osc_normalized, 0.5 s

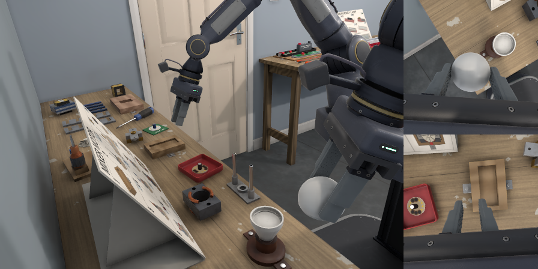R 593 -317 107, 40 4 -92, 11 -99 0, 24. L 566 250 199, 30 -17 -94, -49 -87 0, 58. Camera 821 484 449, -32 -84 -43, -92 39 -7

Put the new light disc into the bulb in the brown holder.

[0.038, -0.743, -0.039, 0.005, -0.005, -0.291, 0.57, 0.001, -0.002, 0.000, 0.000, 0.000, 0.000, 0.05]
